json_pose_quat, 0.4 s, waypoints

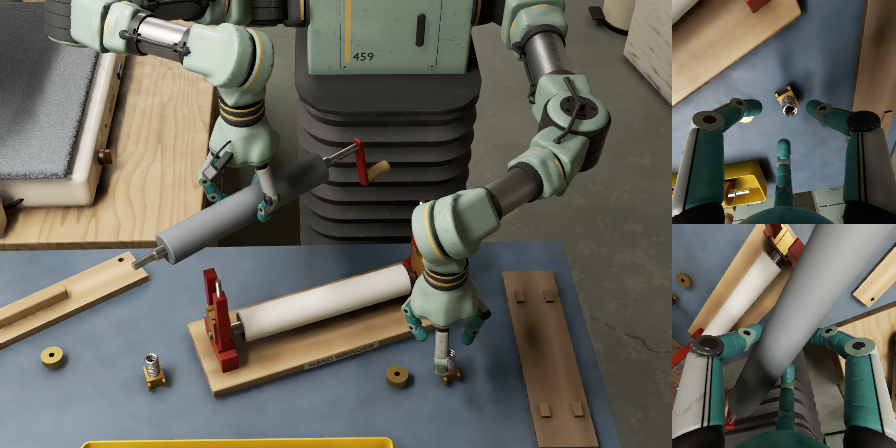R 457 -222 231, -1 0 -100, -81 -59 0, 55, tips 0 -36 147, 28 21 145, -29 22 146. L 603 55 75, -3 7 -100, -35 93 7, 58, tips 0 37 147, 32 -18 146, -32 -19 146. Base. Camera 1491 -125 1148, -73 2 -68, 2 100 1
{"right": {"position": [0.457, -0.222, 0.231], "rotation": [0.000, 0.892, -0.453, -0.003], "gripper": 0.055, "thumb": [0.000, -0.036, 0.147], "index": [0.028, 0.021, 0.145], "middle": [-0.029, 0.022, 0.146]}, "left": {"position": [0.603, 0.055, 0.075], "rotation": [0.007, 0.178, -0.983, -0.036], "gripper": 0.058, "thumb": [0.000, 0.037, 0.147], "index": [0.032, -0.018, 0.146], "middle": [-0.032, -0.019, 0.146]}, "base": [0.000, 0.000, 0.000]}

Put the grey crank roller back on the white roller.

{"right": {"position": [0.485, -0.139, 0.275], "rotation": [0.002, 0.843, -0.538, -0.002], "gripper": 0.041, "thumb": [0.000, -0.014, 0.140], "index": [0.022, 0.007, 0.142], "middle": [-0.020, 0.004, 0.141]}, "left": {"gripper": 0.057}}
